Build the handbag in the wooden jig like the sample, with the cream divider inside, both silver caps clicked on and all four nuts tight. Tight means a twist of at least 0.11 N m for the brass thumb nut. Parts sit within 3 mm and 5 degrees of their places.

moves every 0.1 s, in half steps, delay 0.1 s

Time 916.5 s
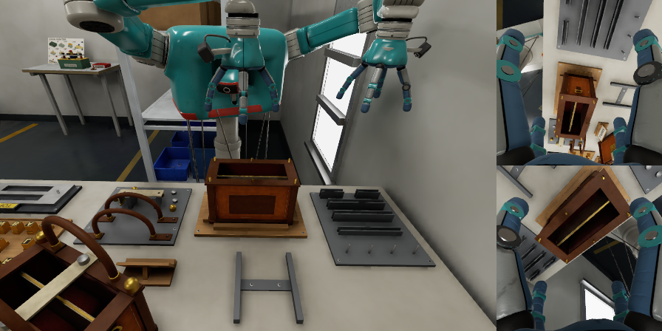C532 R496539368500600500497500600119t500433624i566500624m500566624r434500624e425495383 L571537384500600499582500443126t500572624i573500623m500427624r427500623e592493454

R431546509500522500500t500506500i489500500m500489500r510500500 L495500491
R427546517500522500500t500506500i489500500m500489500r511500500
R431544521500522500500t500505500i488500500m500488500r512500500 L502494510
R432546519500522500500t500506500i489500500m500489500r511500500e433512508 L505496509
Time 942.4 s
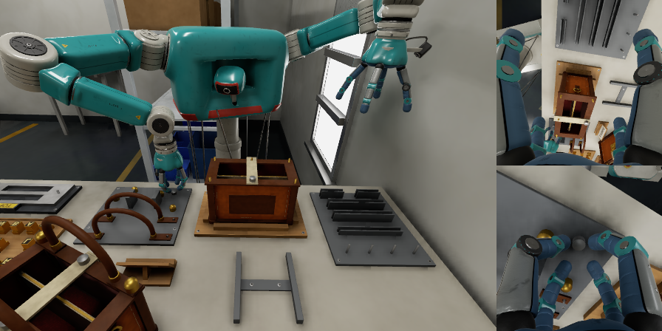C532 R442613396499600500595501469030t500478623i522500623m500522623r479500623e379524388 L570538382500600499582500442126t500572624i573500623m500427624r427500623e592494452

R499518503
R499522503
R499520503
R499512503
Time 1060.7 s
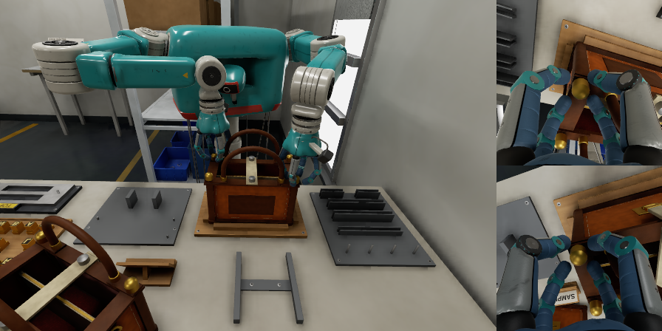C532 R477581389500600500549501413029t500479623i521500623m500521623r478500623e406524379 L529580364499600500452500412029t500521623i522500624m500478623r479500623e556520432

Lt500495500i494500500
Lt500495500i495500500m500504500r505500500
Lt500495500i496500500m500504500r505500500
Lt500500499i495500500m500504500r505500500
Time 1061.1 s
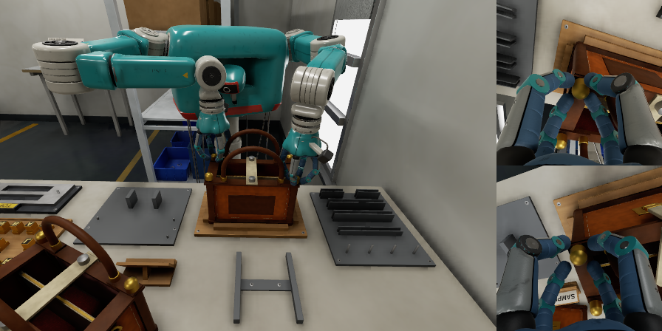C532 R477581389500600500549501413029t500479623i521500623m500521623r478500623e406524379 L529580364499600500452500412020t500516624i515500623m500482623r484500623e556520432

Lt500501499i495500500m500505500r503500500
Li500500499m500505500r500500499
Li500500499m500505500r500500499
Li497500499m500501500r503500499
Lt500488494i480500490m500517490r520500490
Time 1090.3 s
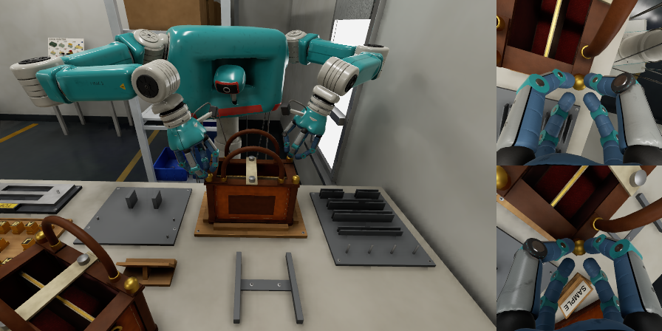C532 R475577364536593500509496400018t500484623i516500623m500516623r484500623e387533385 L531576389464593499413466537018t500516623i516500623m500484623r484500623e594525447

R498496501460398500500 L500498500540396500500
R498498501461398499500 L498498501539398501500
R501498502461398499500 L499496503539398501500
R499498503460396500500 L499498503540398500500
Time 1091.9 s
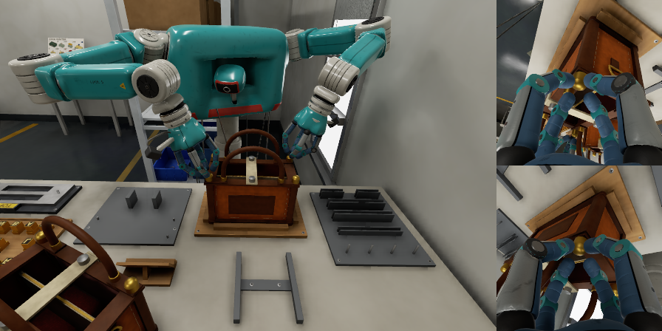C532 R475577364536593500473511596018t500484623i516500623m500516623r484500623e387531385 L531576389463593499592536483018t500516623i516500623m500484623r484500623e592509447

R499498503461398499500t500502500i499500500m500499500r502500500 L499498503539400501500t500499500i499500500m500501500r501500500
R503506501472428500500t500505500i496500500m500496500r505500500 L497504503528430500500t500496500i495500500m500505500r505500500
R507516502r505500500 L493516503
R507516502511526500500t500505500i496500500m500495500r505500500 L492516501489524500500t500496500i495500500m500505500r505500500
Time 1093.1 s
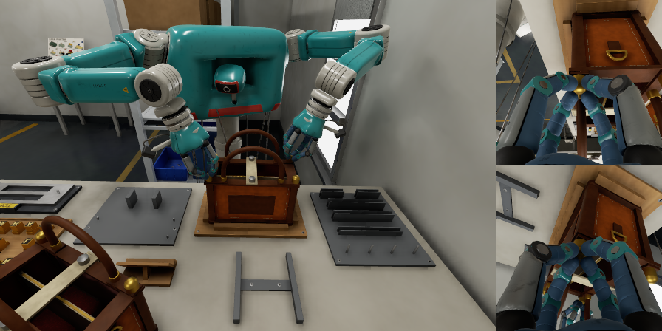C532 R476579364536593500541485590007t500490622i512500622m500511622r490500622e388533385 L530578389464593499556521420010t500513623i512500622m500489622r489500623e592514446

R501508502542604499500 L496508501461604499500m500506497r505500497
R501508502542606499500 L496508501460606500500
R501508504541604502500 L496508501460604500500
R501508504543604501500 L496510501460604500500
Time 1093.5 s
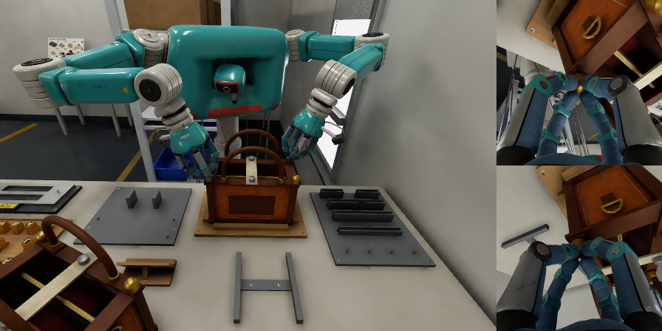C532 R476579364536593499590466527006t500491621i512500622m500510622r490500622e387534385 L530578389464593500483493402009t500512623i512500622m500490622r490500622e593518446

R501508502542604499500t500502500i492500496m501496498e500504500 L496510501460606500500i492501496r503501498
R501510502542604499500t500503499i494500497m500496498r506500497e502504499 L496510500460606500500m500506498r505500498e498518501
R501510504543604501500e500506500 L496510500460604500500
R503510503543604501500 L496510500460606500500
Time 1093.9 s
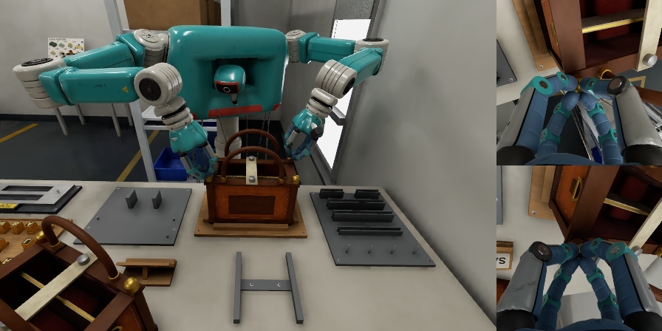C532 R476579364536593499573471438005t500490622i511500622m500508621r491500621e387534385 L530578389464593499416467457007t500510622i512500622m500490621r490500621e593522447

R503510503542604499500 L496510500460606500500
R503510503542604499500 L494510500460606500500t500498499
R503510503542604499500i496500498 L494510500460606500500
R503510503542604499500 L496510500460604500500i493500497
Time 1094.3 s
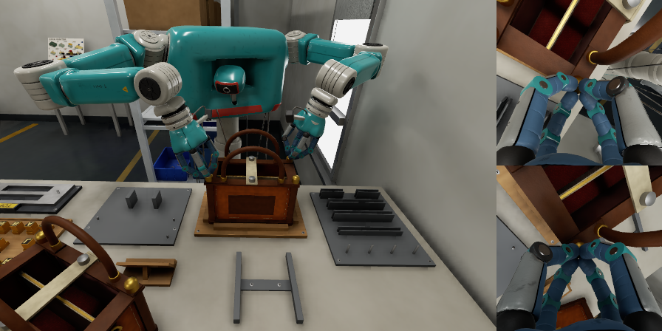C532 R475579364535594499516493402003t500491621i509500621m500508620r491500621e388535385 L530577389464593499411466529006t500508621i511500622m500489622r491500621e594525447

R503510503542604499500 L494510500460606500500
R505510502542602499500 L494510500460604500500
R505510502542604499500 L494510500460606500500
R505510502542606499500e504508500 L494510500460606500500
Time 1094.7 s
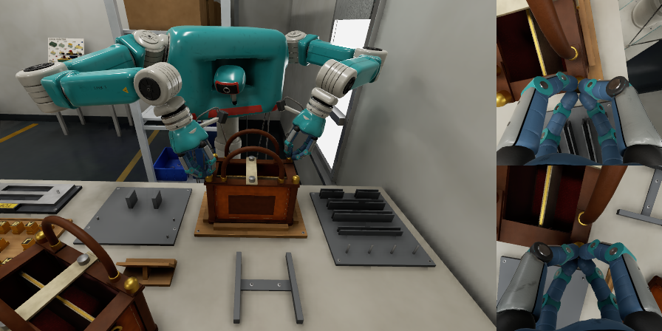C532 R475579364535594499443521421001t500492621i508500620m500506619r490500621e388536385 L531577389464593499459486590006t500508621i511500622m500489622r491500621e594528447

R505510502542602499500e504508500 L492510501462604501500
R505510502530572500500m500499501e504510500 L492512501473574502500
R505510502513532500500e500504500 L492512501487534500500
R505510502504508499500e500502500
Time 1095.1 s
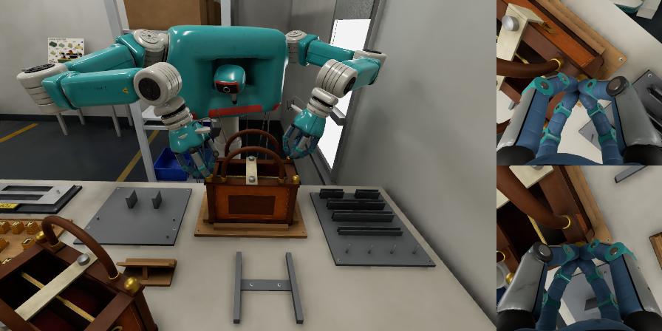C532 R475579364535594500410534474001t500492621i508500620m500506619r491500621e388537385 L531577388464593499519509598004t500508621i510500622m500490622r491500621e594529447

Re504510500
L493512503
hold
hold
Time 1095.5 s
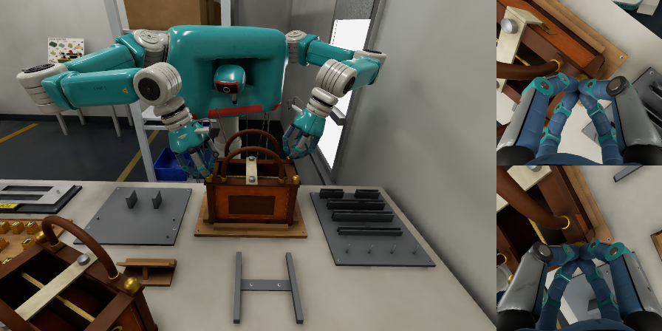C532 R475579364536593499409534475001t500492621i508500620m500506619r491500621e388537386 L531577388464593498520509598004t500508621i510500622m500490622r491500621e594529447

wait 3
R501500502m500500501r505500498 L497500503r504500498
R496490501500494500500t500498500i501500500m500503502r501500499 L501492502504496500500t500503501i498500499m500501499r501500500
R496488501485458499500t500494501i505500502m500508503r495500501 L501490502518460502500t500506502i504500500m500496500r496500501
R499492503468420499500t500492502i508500503m500509503r493500502 L501492504530420501500t500508502i507500501m500493501r493500502
R499496503461402499500r493500502 L501496504538400499500i507500502m500493502r493500502
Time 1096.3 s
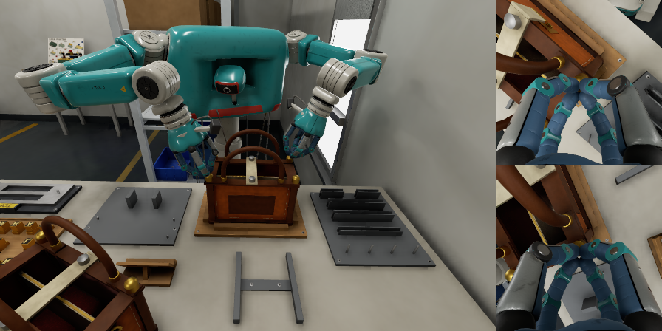C532 R475578364536593500414533461005t500490621i510500621m500509621r491500621e387536386 L531577388463593500507503600006t500510621i509500621m500491621r491500621e594529447

R499498503460398500500 L501498502540398500500t500503501e503482501
R498498501460398500500 L500498500539398501500
R499496503460398500500 L500496500539398501500
R501496502461398499500 L499496503539398501500
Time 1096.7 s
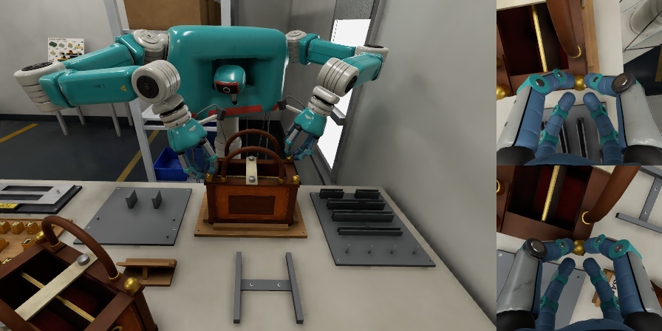C532 R475577364536593500467512406018t500484623i516500623m500516623r484500623e387536386 L531576388464593500437476574018t500516623i516500623m500484623r484500623e594525447

R500498500461398499500e497488499 L499498503539398501500
R498498501460398500500 L499498503540398500500
R499496503460398500500 L501498502540398500500
R499498503461398499500 L499496503539398501500
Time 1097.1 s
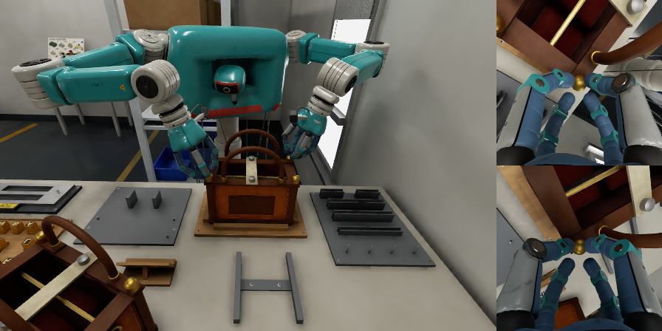C532 R475577364536593500551480416019t500484623i516500623m500516623r484500623e387534385 L531576389464593500407464489019t500516623i516500623m500484623r484500623e594522447

R501498502460396500500 L499496503539396501500
R501498502460398500500 L501498502540398500500
R501500502464406501500t500504500i495500500m500497500r504500500 L500500500536406499500t500496500i496500500m500504500r503500500e497478497
R503510501477442500500t500505500m500496500r505500500 L494508502523442500500t500495500i495500500m500505500r504500500
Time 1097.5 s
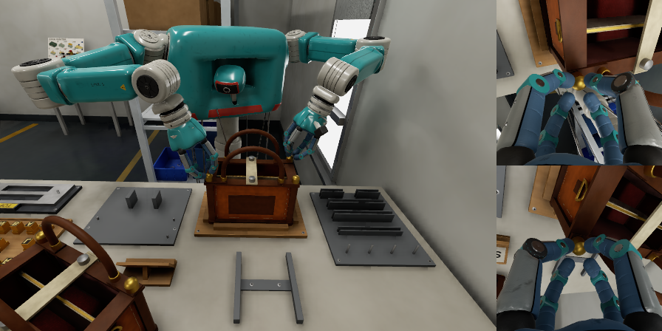C532 R475577364536593500590466475019t500484623i516500623m500516623r484500623e387534385 L531576389463593500438475425019t500516623i516500623m500484623r484500623e594520447

R507518502494486500500t500505500i494500500r505500500 L490516502506486500500t500495500i495500500m500505500r504500500
R505512502515540501500t500505500i494500500m500496500r506500500 L493514503485540499500t500495500i494500500m500506500r505500500
R503504501532582499500t500501499i497500499m500499500r502500499 L497508503468582499500t500499500i499500499m500502499r501500500
R503504501540600500500t500513492i481500488m500484491r518500489 L497508503461602499500t500494497i489500495m500510495r508500496
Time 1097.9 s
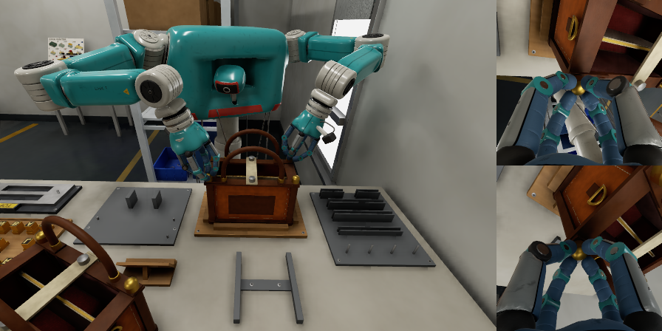C532 R476579364535594500593465488012t500487624i513500624m500513623r487500624e388535385 L530578388464593499449479417011t500512623i513500624m500487624r487500623e593519446

R503504501542604499500t500524482i466500472m500470476r532500474 L494510502461606499500t500494496i489500494
R503504501540604500500t500528478i462500463m500465468r537500466 L496508501461606499500r507500496
R501506502540604500500t500522485i469500474m500470476r532500474e500500500 L496508501460606500500r506500497
R503506501542604499500t500518487i470500475m500471477r530500476 L496508501460604500500
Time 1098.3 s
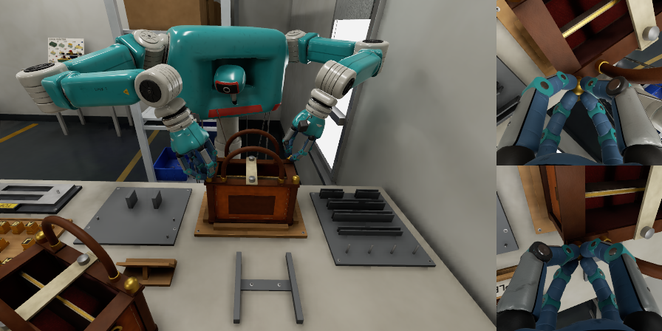C532 R476579364536593500556478420005t500492621i510500623m500511622r489500622e388537385 L530578389464593499408464483009t500511623i513500624m500488623r489500622e593523447

R500506500543604501500t500519486i469500474m500470476r531500474 L496508501460604500500
R501508502543606501500t500520485i469500473m500470475r532500473 L494508502461606499500
R501510502543606501500t500517488i472500478m500473479r530500477 L494510502461606499500
R501510502542606499500t500514492i478500484m500478485r525500483 L494510502460608500500
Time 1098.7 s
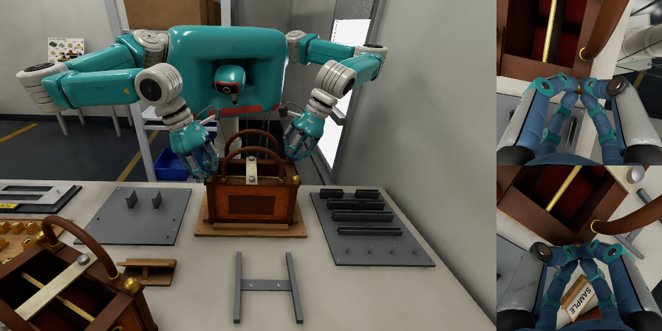C532 R476579364536593499482506402004t500492621i508500621m500510621r489500623e388537385 L530578389464593499426472561007t500510622i510500623m500489622r489500622e594526447

R501512504545606500500t500508496i484500490m500484490r520500488 L496510501460608500500
R504512505545606500500t500502500i491500495m500492496r513500493 L496510500460606500500t500499500i492500496
R506512504540596500500t500497502i496500498m500499500r506500497 L494510500463598499500
R505512502525562499500 L496510501476564498500
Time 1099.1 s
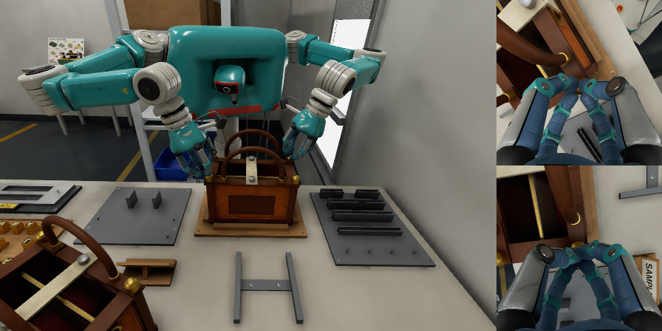C532 R475578364536593499420530449000t500495619i507500621m500506619r491500622e388538386 L530578389463593499493498600006t500509621i510500622m500489622r489500622e594529447

L496512501t500497499i494500497r507500497
hold
R505514502503502501500
hold
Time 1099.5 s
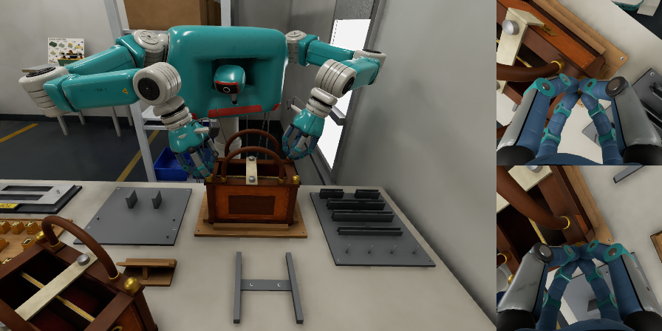C532 R475578364536593499410535475000t500493621i508500621m500506619r490500622e388539386 L530577389464593498520509598005t500509622i509500622m500490622r488500622e593529447

hold
hold
Rt500498501i499500500m500503502r503500499
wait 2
R503506501t500498501i500500501m500504502r501500499 L498506501t500499499i496500497m500505497r506500497
R498498501501498502500t500497501i503500501m500505503r499500500 L503496501502500499500t500501500i500500499m500501499r502500499
R496494501496490501500t500491502i510500502m500511504r492500501 L503492501504492500500t500509502i508500501m500493501r494500501
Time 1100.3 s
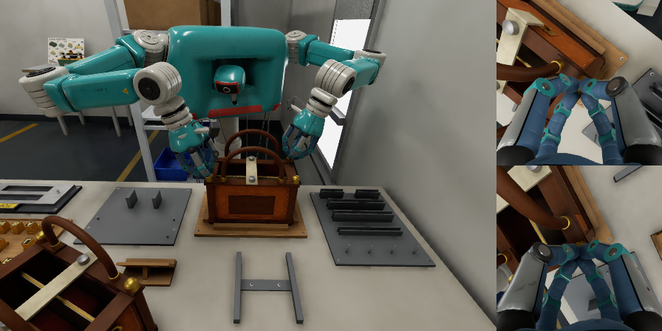C532 R475578364536593500409534475002t500491622i508500621m500507619r490500622e388539386 L530577389464593499520509598005t500509621i509500622m500490622r488500622e593529447

R496492501494482500500t500491501i510500501m500511503r491500501 L503490501508482499500t500510502i510500502m500491501r492500501
R499490503487464499500i508500501r492500501 L501492502515464499500t500509502
R498494501478446500500 L499496503522446500500t500504500e499488498
R500498500472430500500 L499498503528428500500
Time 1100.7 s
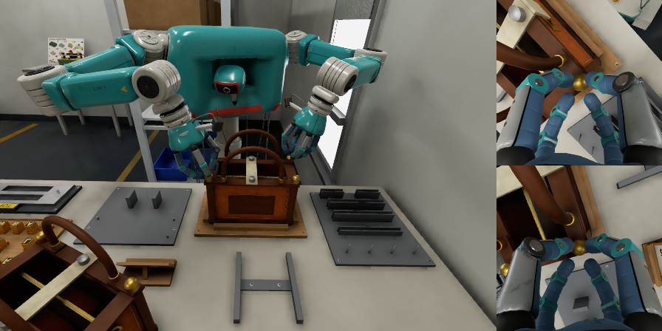C532 R475577364535594500417531454022t500482623i518500623m500518623r483500623e388538386 L531576389464593500498499600022t500518623i517500623m500483623r483500623e593528447

R501498502468416499500 L501496502532414499500
R499496503464410501500e497490499 L501496502534408500500
R499496503464408501500 L501498502534406500500
R499498503464408501500 L501498502536404499500
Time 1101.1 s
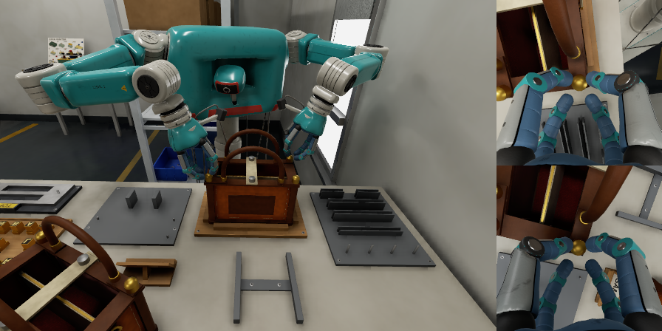C532 R475577364535594499463513408023t500482623i518500623m500519623r481500623e387537386 L531576389464593500439477576024t500519623i519500623m500481623r481500623e594526447

R499498503464408501500 L499498503537404501500
R498496501466408500500 L498498501536406499500
R500496500466408500500 L499498503536406499500
R501498502466416500500 L499498503536406499500
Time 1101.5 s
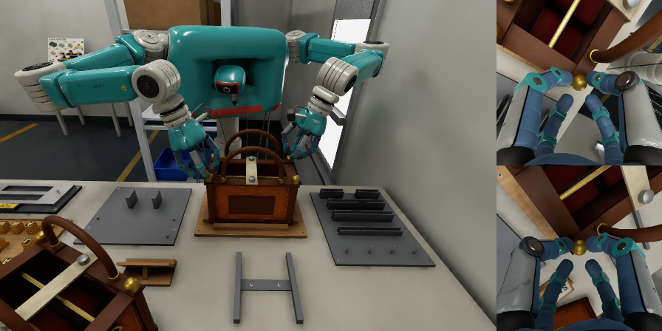C532 R475577364535593500532488406023t500482623i518500623m500519623r481500623e387536386 L531576389464593500407464508024t500519623i519500623m500481623r481500623e594523447

R499498503470426500500t500498500i501500500m500501500r499500500 L499496503534406500500e500478500
R501498502481444511500 L499496503532412501500
R505498502490462525500 L499496503530422500500t500501500i501500500m500499500r499500500
R510498503494472534500 L498498501520440490500
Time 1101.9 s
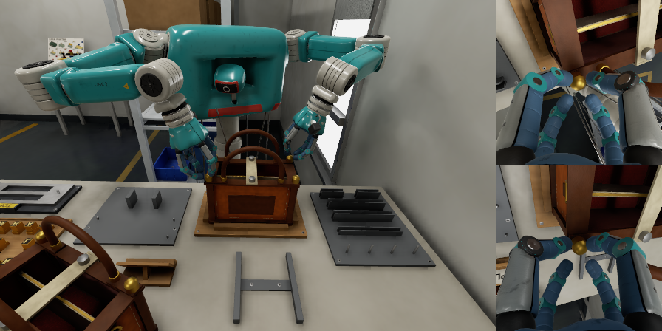C532 R475577364530595500574477436026t500480623i519500623m500519623r481500623e389535385 L531576389464593500426471439024t500519623i519500623m500481623r481500623e594519447

R511498500496476540500 L496498500511458477500
R507498502496480536500 L490498502507468467500
R505498502496486525500 L488498502504472460500
R503498503499492513500 L490498502503478463500
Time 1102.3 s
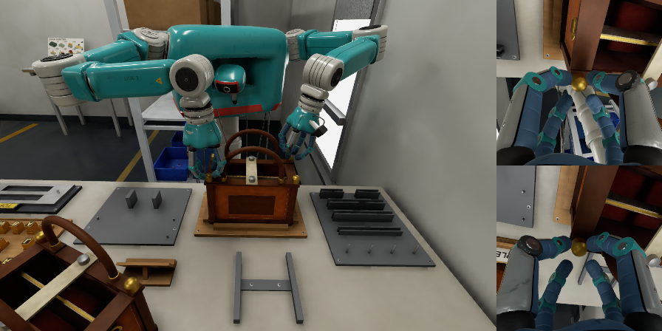C532 R477578364504600500587497451026t500480623i519500623m500520623r480500623e403531380 L530577389483598499446489417026t500520623i519500623m500481623r481500623e589513444

L492498501503486473500
L496498501501492485500
hold
hold
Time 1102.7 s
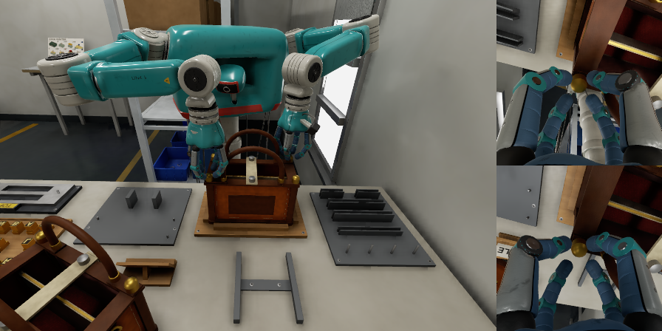C532 R477578364500600500588500453026t500480623i519500623m500520623r480500623e406530379 L529577388500600499453499412026t500520623i519500623m500481623r481500623e580508440

hold
R498504501 L499502503
R499510503 L499508503503502501500
R499512503499502503500 L499512503
R499512503 L498510501
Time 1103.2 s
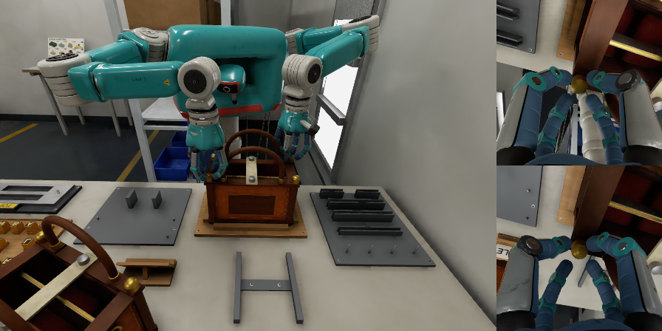C532 R477579364500600500588500453026t500480623i519500623m500520623r480500623e406531379 L529578389500600500453500412026t500520623i519500623m500481623r481500623e580509439

L498504501
R499500503
Rt500503500i496500500m500496500r504500500 Lt500496500i495500500m500504500r504500500
Rt500504500i495500500m500495500r505500500 Lt500495500i494500500
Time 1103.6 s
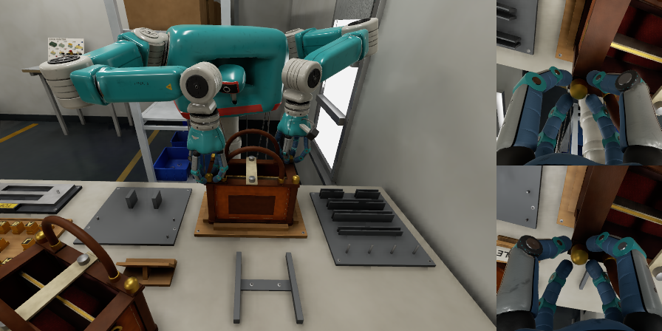C532 R477581364499600500588501452026t500480623i519500623m500520623r480500623e406531379 L529580388500600500452500412026t500520623i519500623m500481623r481500623e579510439

Lm500505500r504500500
Rt500504500i495500500m500495500r505500500 Lt500495500i494500499m500505500r505500500
Rt500504500i495500500m500495500r505500500 Lt500495500i498500499m500505500r505500500
Rt500504501i499500500m500499500r501500500 Lt500497500m500500499r505500500
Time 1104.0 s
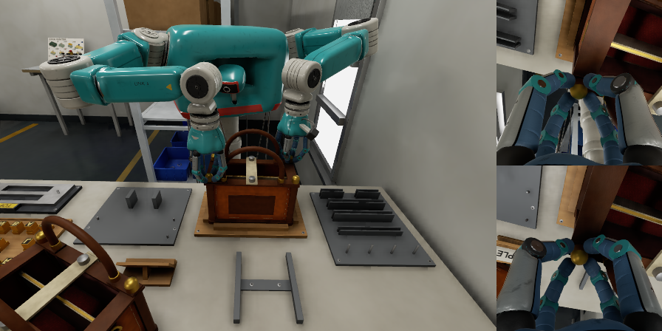C532 R477581364499600500588501452018t500484623i515500623m500516623r485500623e406531379 L529580388500600500452500412017t500515623i515500624m500484623r484500623e579510439

Rt500501500i497500499m500497499r503500499 Lt500494497i489500495m500510495r509500496
Rt500511494i481500489m500481489r519500489 Lt500483489i473500483m500525483r524500484
Rt500522484i467500474m500466474r533500474 Lt500478485i467500476m500532477r530500477
Rt500528478i460500463m500460463r540500463 Lm500530478
